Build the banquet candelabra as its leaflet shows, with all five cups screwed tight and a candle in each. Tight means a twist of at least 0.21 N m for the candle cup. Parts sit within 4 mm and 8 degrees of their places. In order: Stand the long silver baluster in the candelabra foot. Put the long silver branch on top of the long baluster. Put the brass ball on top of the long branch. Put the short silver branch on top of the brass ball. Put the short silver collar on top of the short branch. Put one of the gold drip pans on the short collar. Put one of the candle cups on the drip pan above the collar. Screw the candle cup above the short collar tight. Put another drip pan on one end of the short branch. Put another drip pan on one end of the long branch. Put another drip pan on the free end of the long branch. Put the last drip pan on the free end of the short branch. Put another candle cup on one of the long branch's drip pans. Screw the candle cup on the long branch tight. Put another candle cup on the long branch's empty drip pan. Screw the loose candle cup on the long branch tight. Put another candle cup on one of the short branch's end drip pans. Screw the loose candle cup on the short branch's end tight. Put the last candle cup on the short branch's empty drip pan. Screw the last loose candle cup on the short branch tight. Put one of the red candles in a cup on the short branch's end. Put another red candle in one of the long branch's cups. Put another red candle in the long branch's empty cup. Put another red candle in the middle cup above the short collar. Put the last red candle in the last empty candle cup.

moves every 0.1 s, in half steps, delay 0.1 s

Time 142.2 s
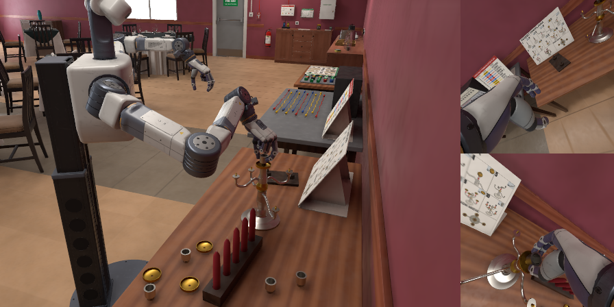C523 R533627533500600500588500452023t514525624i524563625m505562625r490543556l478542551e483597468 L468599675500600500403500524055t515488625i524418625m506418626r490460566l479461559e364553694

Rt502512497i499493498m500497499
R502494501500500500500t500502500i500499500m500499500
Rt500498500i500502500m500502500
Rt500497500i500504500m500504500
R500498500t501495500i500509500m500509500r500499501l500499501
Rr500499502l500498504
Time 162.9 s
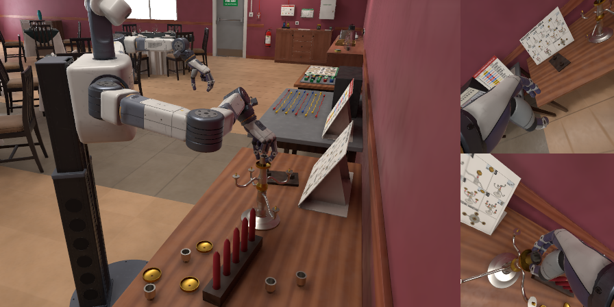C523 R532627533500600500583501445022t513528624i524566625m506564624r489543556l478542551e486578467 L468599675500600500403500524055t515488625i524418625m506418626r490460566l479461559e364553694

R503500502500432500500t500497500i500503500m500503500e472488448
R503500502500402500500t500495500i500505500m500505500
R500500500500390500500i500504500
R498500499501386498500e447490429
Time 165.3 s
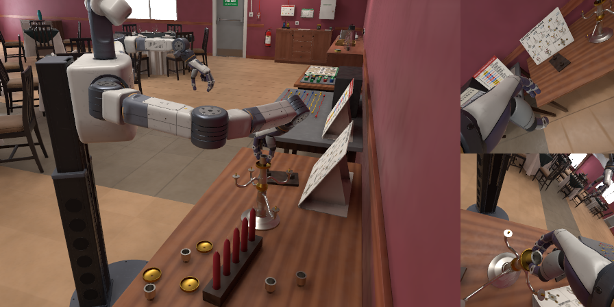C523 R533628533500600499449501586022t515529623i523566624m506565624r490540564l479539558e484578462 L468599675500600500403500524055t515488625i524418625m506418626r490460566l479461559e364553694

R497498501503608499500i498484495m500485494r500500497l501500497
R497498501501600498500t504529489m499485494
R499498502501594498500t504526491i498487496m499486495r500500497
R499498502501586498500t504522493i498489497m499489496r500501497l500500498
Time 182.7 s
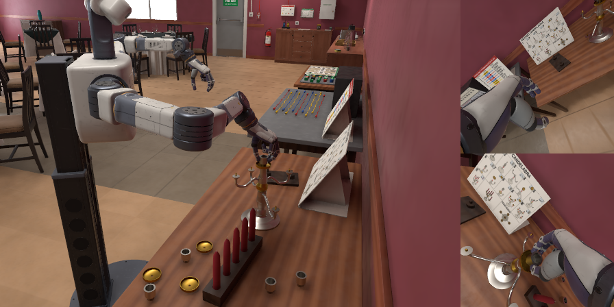C523 R533628533500600500599500485020t509528624i525562626m506564625r490540563l479539557e482573459 L468599675500600500403500524055t515488625i524418625m506418626r490460566l479461559e364553694

R502500501499576502500t513531488i496484494m499485493r500500497l501501498
R500500500497556501500t515531488r500500497l500500498e526500551
R498500496497530501500t517532487i497487494m500484492r500500497l500500498
hold
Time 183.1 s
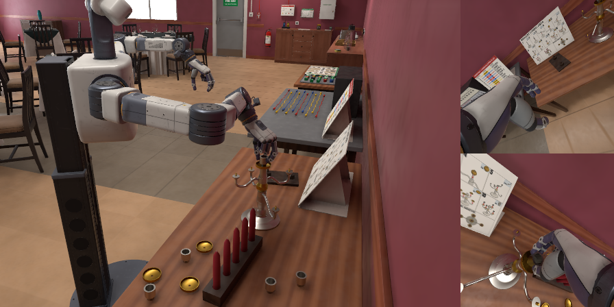C523 R533628534500600500581500441019t506529623i525560625m506565625r490540560l479540554e488574469 L468599675500600500403500524055t515488625i524418625m506418626r490460566l479461559e364553694

Rt518531488i496486495m499483492r500501498l500501498
R499498497
Rt519531488i496485494r500501498l500501498
Rt511519495i497490497m500489496r500500499l500500499
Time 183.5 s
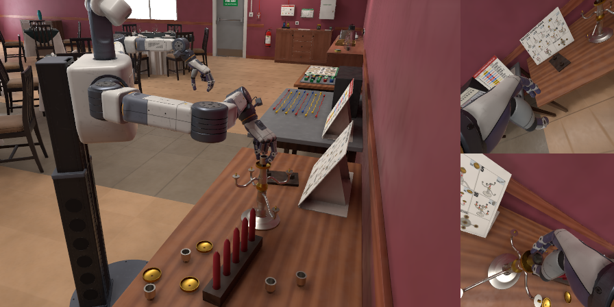C523 R533628534500600500580500440019t508529623i525561626m505565625r490541558l479541552e488574470 L468599675500600500403500524055t515488625i524418625m506418626r490460566l479461559e364553694

Rt500504499i500498499m501498499r500500501l500500501
Rt497499500i500502500m501502500
Rt498497500i500504500m500504500r500500501
Rt501493500i500509500m500508500r500499501l500499501
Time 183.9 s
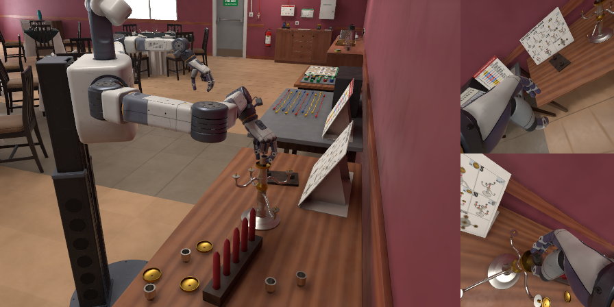C523 R533627534500600499580500439025t507526624i526564626m506568625r491541558l478541553e488574470 L468599675500600500403500524055t515488625i524418625m506418626r490460566l479461559e364553694

Rt505486500i500517499m500513500r500499504l500500502
Rt506490500i499514499m500508500l500500503
Rt505495500i498507500r500499503l500500503
Rr500500502l500500503
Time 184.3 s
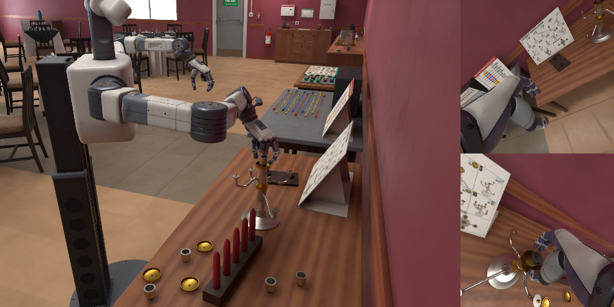C523 R533627533500600499580500439049t513515624i525579625m506578625r491539562l478541556e488574469 L468599675500600500403500524055t515488625i524418625m506418626r490460566l479461559e364553694

Rt502501501r499501504l501499504
Ri500499500
Rr500500502
Rr500500501
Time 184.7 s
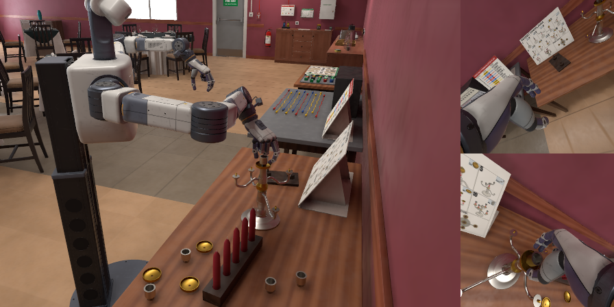C523 R533627533500600499580500440047t515516625i524578625m506578625r490540566l479540559e488574469 L468599675500600500403500524055t515488625i524418625m506418626r490460566l479461559e364553694

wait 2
R500490500
R500480500
R500474500
R500478500
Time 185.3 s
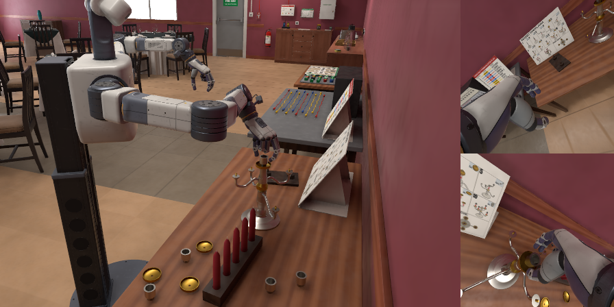C523 R533624533500600499580500440047t515516625i524578625m506578625r490540566l479540560e488572469 L468599675500600500403500524055t515488625i524418625m506418626r490460566l479461559e364553694

R500486500
hold
hold
hold
Re501512503
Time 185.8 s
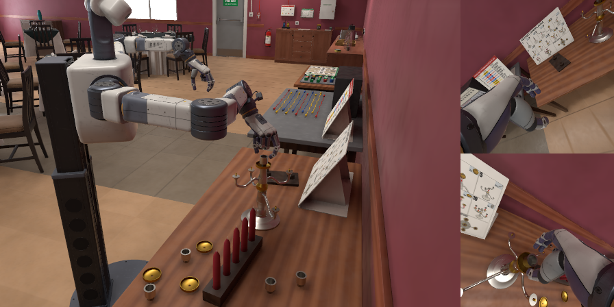C523 R533622533500600499580500440047t515516625i524578625m506578625r490540566l479540560e488572469 L468599675500600500403500524055t515488625i524418625m506418626r490460566l479461559e364553694

Re499534502
Re498552503
Re495560504
R500502500e494562508
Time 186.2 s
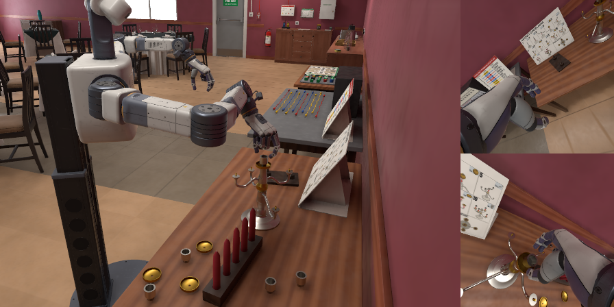C523 R533622533500600499580500440047t515516625i524578625m506578625r490540566l479540560e487581470 L468599675500600500403500524055t515488625i524418625m506418626r490460566l479461559e364553694

Re493558510
Re494552513
hold
hold
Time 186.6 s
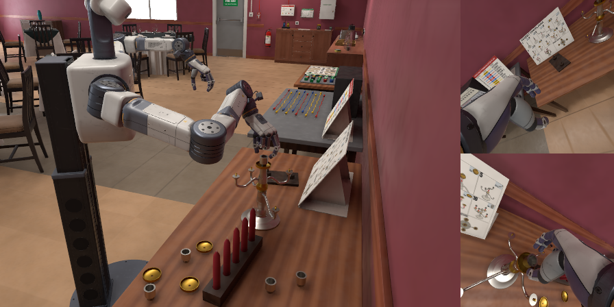C523 R533622534500600500580500440047t515516625i524578625m506578625r490540566l479540560e486591472 L468599675500600500403500524055t515488625i524418625m506418626r490460566l479461559e364553694

hold
R499486497
R497472493e501482491
R492456483e500460478
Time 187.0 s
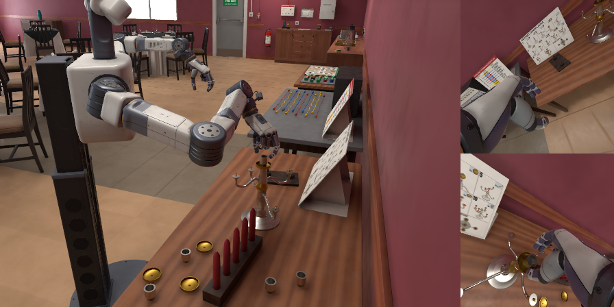C523 R533620533500600499580500440047t515516625i524578625m506578625r490540566l479540560e486589471 L468599675500600500403500524055t515488625i524418625m506418626r490460566l479461559e364553694

R485448468e494446462
R475444447e481444442
R467446427500498500500e466442425
R459454413e448436408
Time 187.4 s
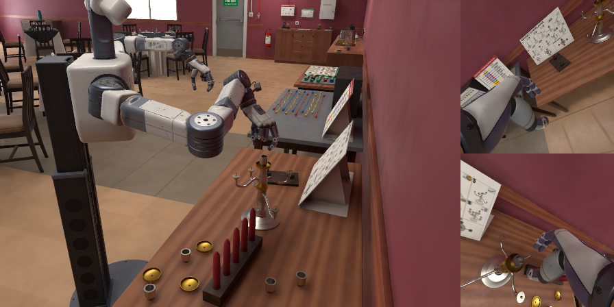C523 R529610525500600499580499440047t515516625i524578625m506578625r490540566l479540560e483577460 L468599675500600500403500524055t515488625i524418625m506418626r490460566l479461559e364553694

R456462406502498501500e433434405 Le500498500
R453472404502498501500e420448406
R453480404499496502500e414476412
R453482401499496502500
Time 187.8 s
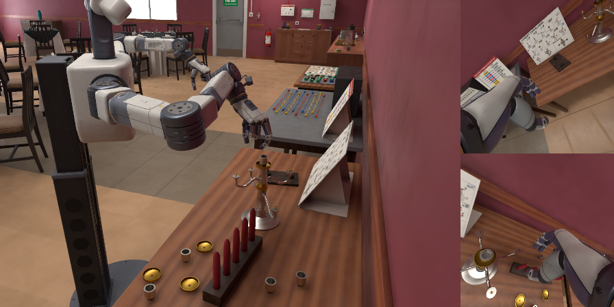C523 R519603505501600500581500441047t515516625i524578625m506578625r490540566l479540560e467567441 L468599675500600500403500524055t515488625i524418625m506418626r490460566l479461559e364553694

R455486401
R452492399500498500500
R454492400500496500500
R454494402
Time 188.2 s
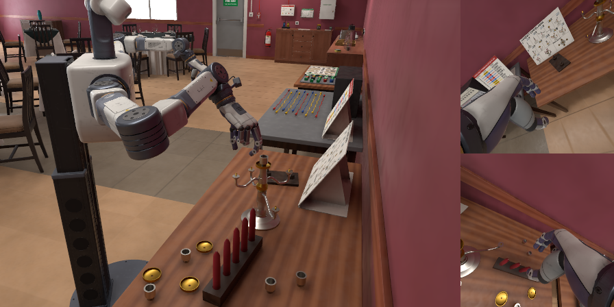C523 R510600484500600500582500443047t515516625i524578625m506578625r490540566l479540560e444568426 L468599675500600500403500524055t515488625i524418625m506418626r490460566l479461559e364552694

R456496406
R460498419
R469500431500498500500
R477500448
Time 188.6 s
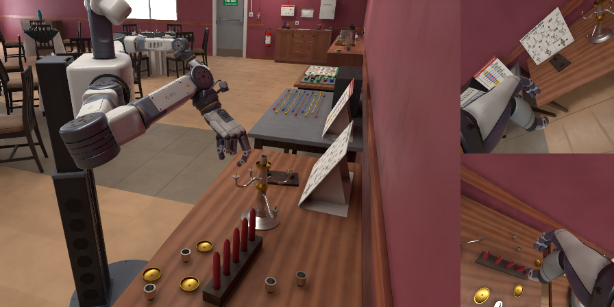C523 R501599466500600500583500444047t515516625i524578625m506578625r490540566l479540560e422569420 L468599675500600500403500524055t515488625i524418625m506418626r490460566l479461559e364552694

R484500466
R492500483
hold
hold
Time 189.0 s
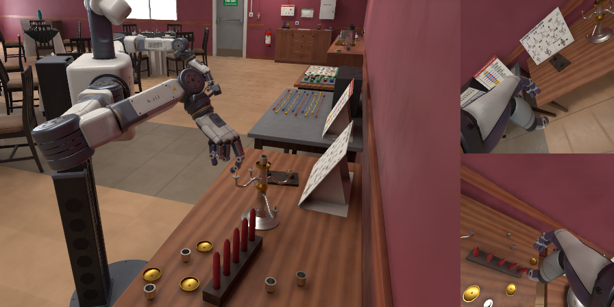C523 R498599459500600500583500445047t515516625i524578625m506578625r490540566l479540560e415569419 L468599675500600500403500524055t515488625i524418625m506418626r490460566l479461559e364552694

hold
hold
R500500500499498502500
R501500506498494503500
R502500511495490504500
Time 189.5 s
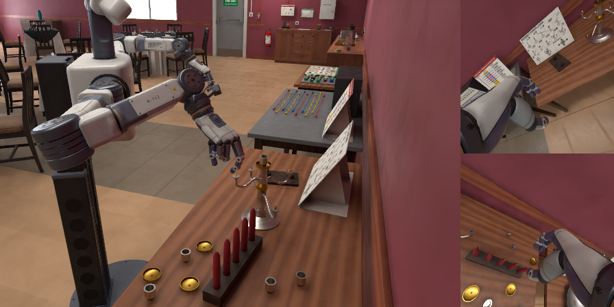C523 R498599460500600500584500446047t515516625i524578625m506578625r490540566l479540560e416569419 L468599675500600500403500524055t515488625i524418625m506418626r490460566l479461559e364553694

R503500514494486506500
R504500519493482507500
R504502522492478509500e522490503 Le500502500
R506502528491472511500e525492502
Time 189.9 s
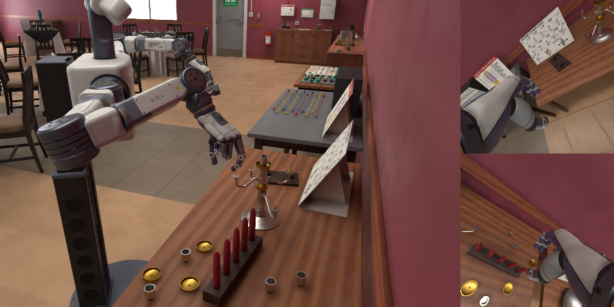C523 R499599463495600495590502455047t515516625i524578625m506578625r490540566l479540560e420568420 L468599675500600500403500524055t515488625i524418625m506418626r490460566l479461559e364553694

R504504534491468513500e527496506
R503504538491464513500e533500505
R502510540491462513500e533502508
R503512543493460514500e536506507
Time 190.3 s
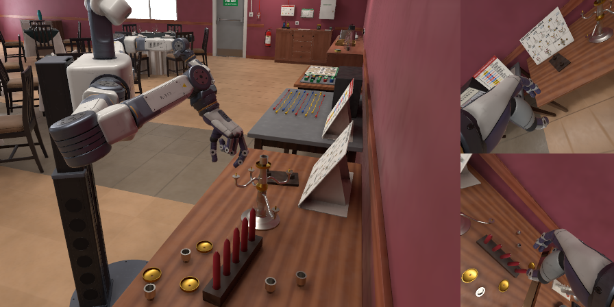C523 R499600470489598486597508478047t515516625i524578625m506578625r490540566l479540560e427568421 L468599675500600500403500524055t515488625i524418625m506418626r490460566l479461559e364553694

R501514549494456516500e539510509
R500516550494452516500e539514509
R496518550497450515500
R493520550499450516500e536532512 Le499502502
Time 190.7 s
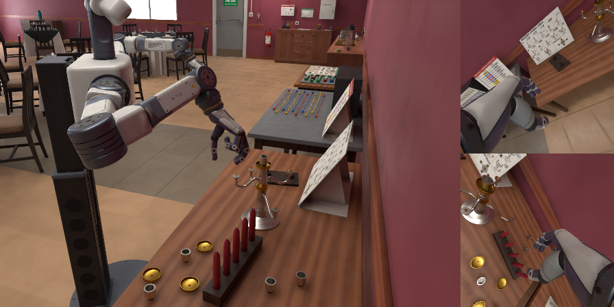C523 R499603479484596477598518510047t515516625i524578625m506578625r490540566l479540560e435570423 L468599675500600500403500524055t515488625i524418625m506418626r490460566l479461559e364553694

R491522549500448514500e533544512
R487530552504442515500e532558517
R486532551507440514500e524566514
R483532544510444514500e518564517
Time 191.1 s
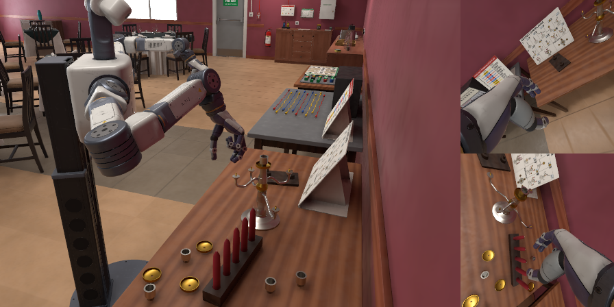C523 R497608489484595472586527543047t515516625i524578625m506578625r490540566l479540560e441579425 L468599675500600500403500524055t515488625i524418625m506418626r490460566l479461559e364553694

R482528534511450509500e507562514
R482524527513456506500e498558513
R481526521516460506500e491560513
R481524514516462506500e483558511
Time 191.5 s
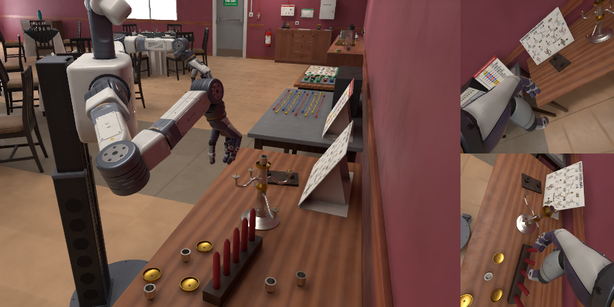C523 R494613496488596475564527572047t515516625i524578625m506578625r490540566l479540560e441592428 L468599675500600500403500524055t515488625i524418625m506418626r490460566l479461559e364553694

R481524507515466503500e476558511
R482524502516470501500e470554509
R481524497516474498500e463552509
R482522491516476498500
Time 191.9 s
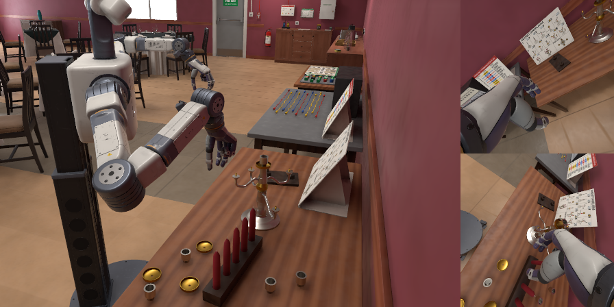C523 R490619497491598484544519588047t515516625i524578625m506578625r490540566l479540560e435604430 L468599675500600500403500524055t515488625i524418625m506418626r490460566l479461559e364553694

R482520488514480497500
R482518483512484496500
R483518482509486497500e458528506
R484516480509488497500e459520504
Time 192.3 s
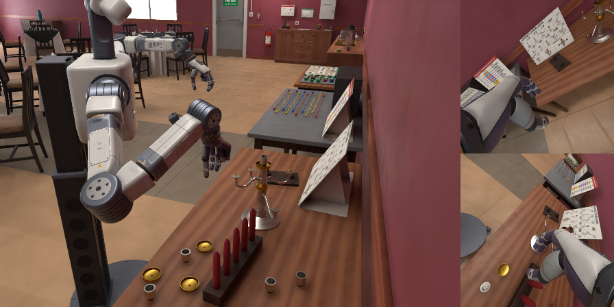C523 R486623495496600493531508595047t515516625i524578625m506578625r490540566l479540560e426612432 L468599675500600500403500524055t515488625i524418625m506418626r490460566l479461559e364553694

R484514480509492497500e460516502
R486514481507494497500e465514503
R488510485504494498500e473510501
R492508487502496497500e477506502
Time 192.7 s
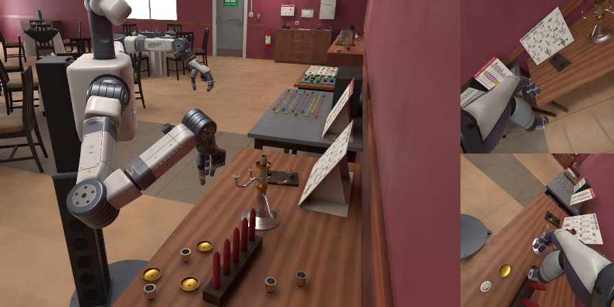C523 R483626491498600498526502597047t515516625i524578625m506578625r490540566l479540560e418615432 L468599675500600500403500524055t515488625i524418625m506418626r490460566l479461559e364553694

R492506490502498497500e480506501
R494504494
hold
hold
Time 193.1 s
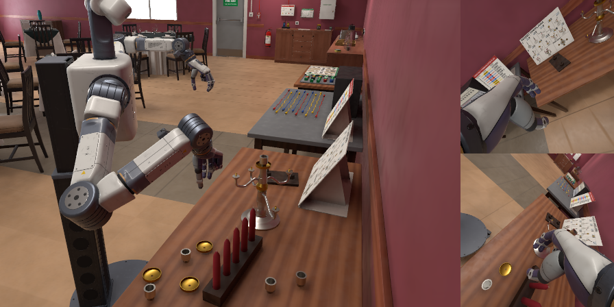C523 R482627489500600500524500597047t515516625i524578625m506578625r490540566l479540560e415616433 L468599675500600500403500524055t515488625i524418625m506418626r490460566l479461559e364553694

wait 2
R500502500
R500520500
R500542500t500494500i500505500m500505500
R500564500t500482500i500517500m500517500
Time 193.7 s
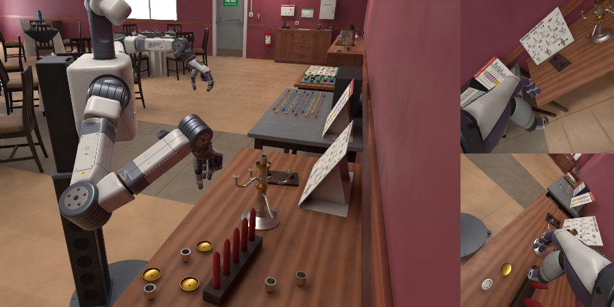C523 R482630489500600500524500597047t515516625i524578625m506578625r490540566l479540560e414617434 L468599675500600500403500524055t515488625i524418625m506418626r490460566l479461559e364553694

R500580500i500517500m500517500
R500596500
R500606500500498500500
R499608502
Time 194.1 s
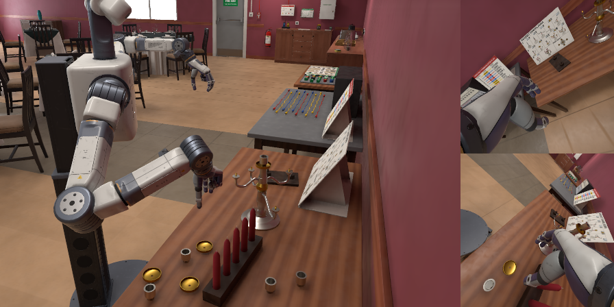C523 R482647489500600500524500597082t515499625i524595625m506596626r490540566l479540560e407623438 L468599675500600500403500524055t515488625i524418625m506418626r490460566l479461559e364553694

R499608502
R499604502
R500600500
R500586500
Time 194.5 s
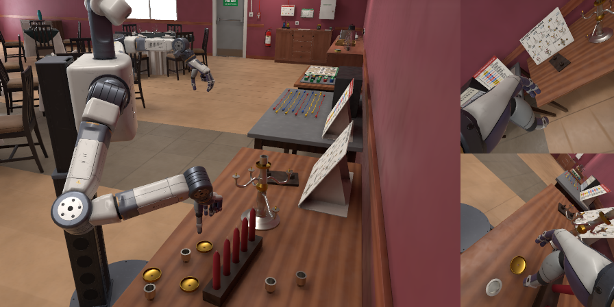C523 R482670490499600500523500597083t515498625i524596625m506596626r490540566l479540560e402629443 L468599675500600500403500524055t515488625i524418625m506418626r490460566l479461559e364553694

R500570500
R500552500
R500536500
R500518500
